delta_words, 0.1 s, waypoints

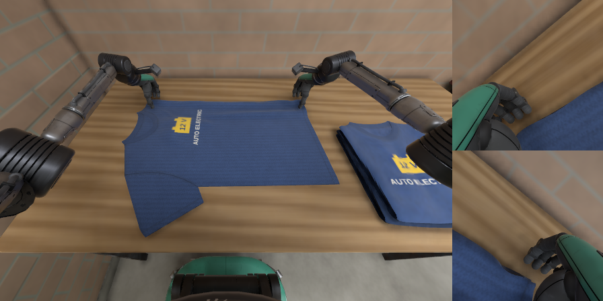R 299 415 577, 0 100 0, 0 0 100, 60, tips 15 9 124, 21 84 125, 4 84 125, -12 84 122, -28 87 110. L -300 420 580, 0 100 0, 0 0 -100, 60, tips 15 -9 124, 21 -84 125, 4 -84 125, -13 -85 122, -28 -87 109. Base. Head 0 42. Camera 447, 0 80 60, 100 0 0

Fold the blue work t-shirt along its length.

R away 2 tipaway 0 open 1t500499500i500501500m500500500r500500500l500500500 L away 1 tipaway 0 close 1t500501500i500500500m500500500r500500500l500500500 B500500500 E499500
